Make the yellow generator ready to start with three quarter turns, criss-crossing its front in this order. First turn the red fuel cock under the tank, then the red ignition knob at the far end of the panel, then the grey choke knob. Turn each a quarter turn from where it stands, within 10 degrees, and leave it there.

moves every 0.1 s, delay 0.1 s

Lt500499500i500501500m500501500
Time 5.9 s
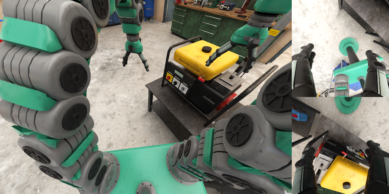C552 R591563345500600500408500539126t500425646i512574647m488574647e564493288 L488586379500600500592500461126t500575645i512426647m488426647e470508319

L503501500500499499500t500494500i500506500m500506500
L507502500500498497500t500488500i500512500m500512500
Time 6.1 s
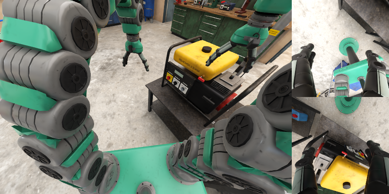C552 R591563345500600500408500539126t500425646i512574647m488574647e564493288 L488586379501600500592500461126t500573646i512428647m488428647e470508319

L515505499501497494500t500489500i500511500m500511500
L523508498501496490500t500491500i500511500m500511500
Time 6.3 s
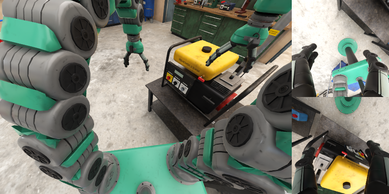C552 R591563345500600500408500539126t500425646i512574647m488574647e564493288 L491587379504600501593496463110t500564646i512437647m488437647e469508319

L532511497501494486500t500493500i500511500m500511500
L539513498502492483500t500494500i500511500m500511500
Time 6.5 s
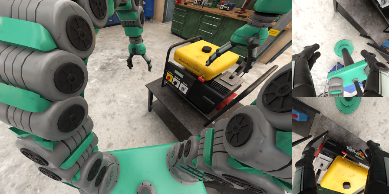C552 R591563345500600500408500539126t500425646i512574647m488574647e564493288 L498589379514599502594488467099t500560646i512443647m488443647e468509319

L543515496502492482500t500494500i500511500m500511500
L545515495502492482500t500494500i500511500m500511500
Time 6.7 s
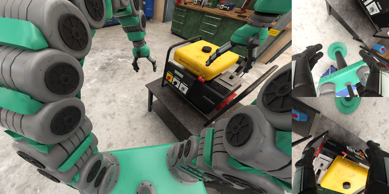C552 R591563345500600500408500539126t500425646i512574647m488574647e564493288 L507593378526597504593476472088t500556646i512450647m488450647e467510318

L545515495502491482500t500493500i500511500m500511500
L545515495503491481500t500492500i500512500m500512500
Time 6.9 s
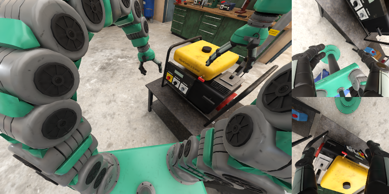C552 R591563345500600500408500539126t500425646i512574647m488574647e564493288 L517596377537593506591465478078t500552646i512457647m488457647e466512318

L546515494503491481500t500491500i500510500m500510500
L546515494502491481500t500491500i500505500m500505500
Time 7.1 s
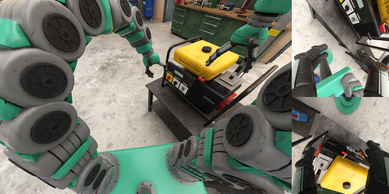C552 R591563345500600500408500539126t500425646i512574647m488574647e564493288 L527599376549587511587453483066t500547646i512464647m488464647e465514317

L545517494502491481500t500491500i500503500m500503500
L545516494503491481500t500491500
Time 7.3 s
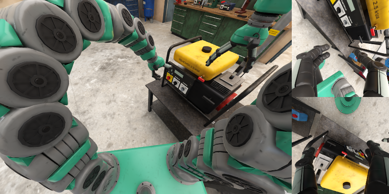C552 R591563345500600500408500539126t500425646i512574647m488574647e564493288 L537602375559579515581442488059t500541646i512465647m488465647e464518318

L544516494502492482500t500497499i500505499m500505499
L543516494502492482500t500488498i500512498m500512498
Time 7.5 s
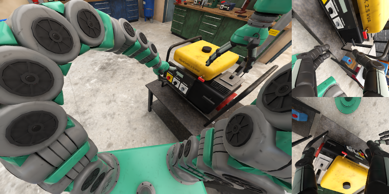C552 R591563345500600500408500539126t500425646i512574647m488574647e564493288 L546605374567571519574433491053t500537646i512467647m488467647e463523320

L542515496503491482500t500498500i500501500m500501500
L538514496503492483500t500499500i500496500m500496500
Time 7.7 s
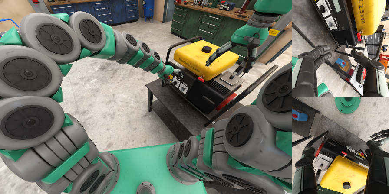C552 R591563345500600500408500539126t500425646i512574647m488574647e564493288 L555608373575562525565424495042t500532645i512473646m488473646e461531324

L534513496502493484500i500494501m500494501
L531511498502493485500
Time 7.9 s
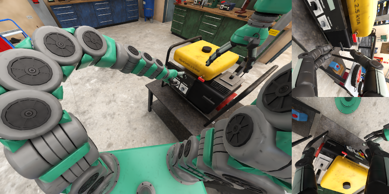C552 R591563345500600500408500539126t500425646i512574647m488574647e564493288 L563611373580553529556417497048t500534645i512468646m488468646e458541329

L530511498502493486500
L525511499502493488500e500555512
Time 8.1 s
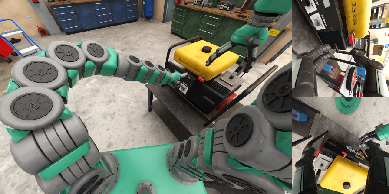C552 R591563345500600500408500539126t500425646i512574647m488574647e564493288 L569613372583545533548412498049t500534645i512467647m488467647e457554333

L520508500501494490500e507537507
L517504500502495490500e510523504
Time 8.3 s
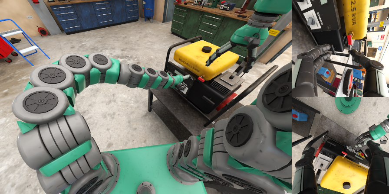C552 R591563345500600500408500539126t500425646i512574647m488574647e564493288 L573615372585539537541409500050t500534645i512467647m488467647e458562335

L516504500501495491500e512518504
L518505501501495490500e516520505
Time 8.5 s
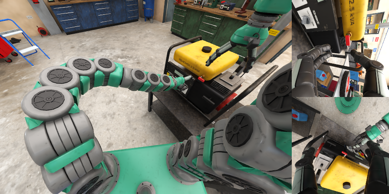C552 R591563345500600500408500539126t500425646i512574647m488574647e564493288 L577615372586532540535406500050t500534645i512467647m488467647e461565335

L523507502502493487500e523526506
L527507502502492483500e530531506
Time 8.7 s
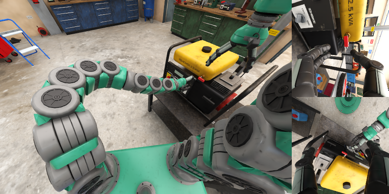C552 R591563345500600500408500539126t500425646i512574647m488574647e564493288 L581616373586525544527404501050t500534645i512467647m488467647e465570337

L526506503502492482500e534530506
L522506504502492483500e536525504
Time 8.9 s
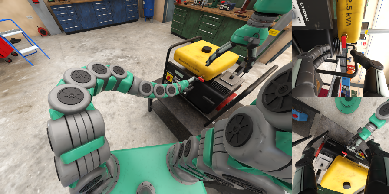C552 R591563345500600500408500539126t500425646i512574647m488574647e564493288 L587617374586513549514401501050t500534645i512467647m488467647e472577338

L516503504502493487500e530517502
L510503503501495491500e522511501
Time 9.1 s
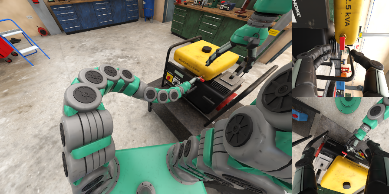C552 R591563345500600500408500539126t500425646i512574647m488574647e564493288 L591618375585504553504400501050t500534645i512467647m488467647e478580338

L504501502
hold
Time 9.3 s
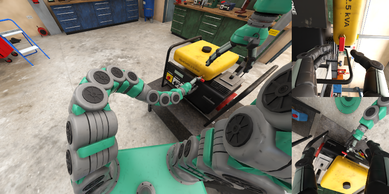C552 R591563345500600500408500539126t500425646i512574647m488574647e564493288 L592618376584500555500400500050t500534645i512467647m488467647e481581339

hold
hold
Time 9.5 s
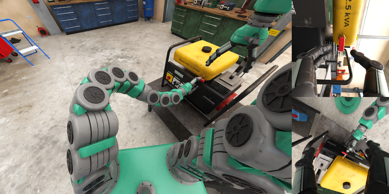C552 R591563345500600500408500539126t500425646i512574647m488574647e564493288 L592618376584500555500400500050t500534645i512467647m488467647e481581338

L505500503t500496500i500505500m500505500
L510499507t500495500e516493499
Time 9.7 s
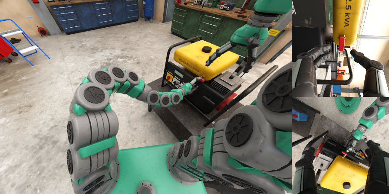C552 R591563345500600500408500539126t500425646i512574647m488574647e564493288 L592618376584500555500400500048t500533645i512468647m488468647e482581338

L515498510i500505500m500505500e525487498
L517498510500499500500t500495500i500505500m500505500e528486498
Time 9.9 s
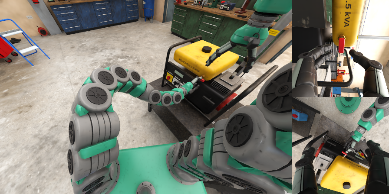C552 R591563345500600500408500539126t500425646i512574647m488574647e564493288 L596617378584500555500400500041t500530645i512471647m488471647e487579338

L514499509t500495500i500505500m500505500e522491498
L509500506t500495500i500505500m500505500
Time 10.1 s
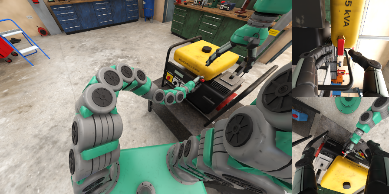C552 R591563345500600500408500539126t500425646i512574647m488574647e564493288 L599617380584500555500400500035t500527645i512474647m488474647e492577338

L504500503t500495500i500505500m500505500
L502500502t500495500i500505500m500505500
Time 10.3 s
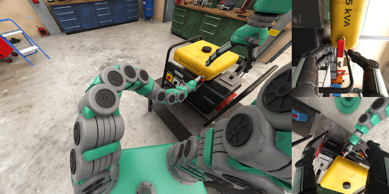C552 R591563345500600500408500539126t500425646i512574647m488574647e564493288 L600617381583500555500400500030t500524645i512477647m488477647e493577338

Lt500495500i500505500m500505500
L501500501t500495500i500505500m500505500
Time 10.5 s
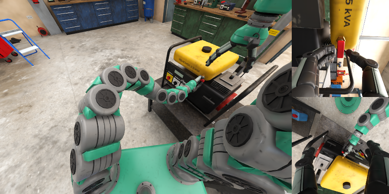C552 R591563345500600500408500539126t500425646i512574647m488574647e564493288 L600617381583500555500400500023t500521645i512480647m488480647e493577337

Lt500495500i500506500m500506500
L501500501t500496500i500506500m500506500
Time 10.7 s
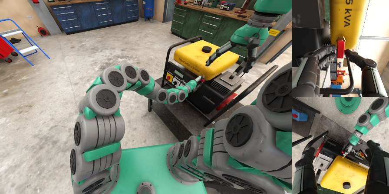C552 R591563345500600500408500539126t500425646i512574647m488574647e564493288 L600617381583500555500400500017t500518645i512483647m488483647e493577337

Lt500495500i500506500m500506500
Lt500495498i500505498m500505498
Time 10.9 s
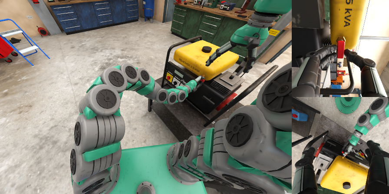C552 R591563345500600500408500539126t500425646i512574647m488574647e564493288 L600617381583500556500400500014t500517646i512485647m488485647e494577337

L500500501t500483492i500513494m500513494
L501500501t500472484i500522489m500522489
Lt500470482i500524488m500524488
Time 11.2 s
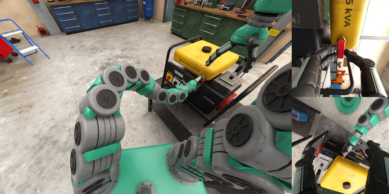C552 R591563345500600500408500539126t500425646i512574647m488574647e564493288 L601617381583500555500400500012t500516645i512486646m488486646e494577337

L500500501501500500500i500524488m500524488
L500501501505500503500
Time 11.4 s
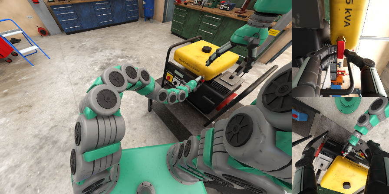C552 R591563345500600500408500539126t500425646i512574647m488574647e564493288 L601617381583500555500400500011t500515644i512486646m488486646e494577337

L500502501509500506500
L500503501513500509500
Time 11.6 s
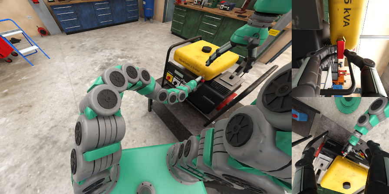C552 R591563345500600500408500539126t500425646i512574647m488574647e564493288 L601617381583500555504400494011t500515644i512486646m488487646e495576337

L500504501516500510500
L499504501516500511500
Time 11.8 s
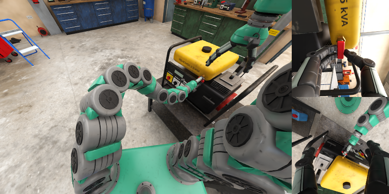C552 R591563345500600500408500539126t500425646i512574647m488574647e564493288 L601618382583500555512402483011t500515644i512486646m488487646e497575337

L499504501516500511500
L499504501516500511500
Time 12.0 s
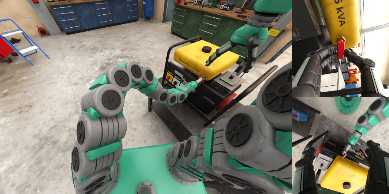C552 R591563345500600500408500539126t500425646i512574647m488574647e564493288 L600619382583500555519406472011t500515644i512486646m488487646e499573337

L499504502517500511500
L499503502517500511500
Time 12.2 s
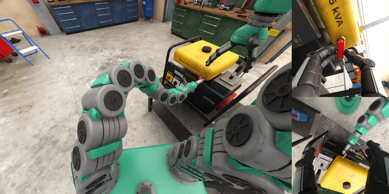C552 R591563345500600500408500539126t500425646i512574647m488574647e564493288 L600619382583500555526412461011t500515644i512487646m488487646e501572337

L499503502516500511500
L499503502516500511500
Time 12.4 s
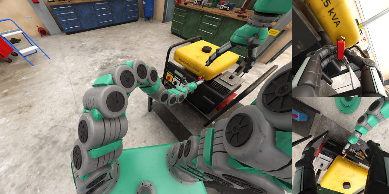C552 R591563345500600500408500539126t500425646i512574647m488574647e564493288 L600620382583500555533419451011t500515644i512486646m488487646e503571336

L498503502517500511500
L498503503517500511500
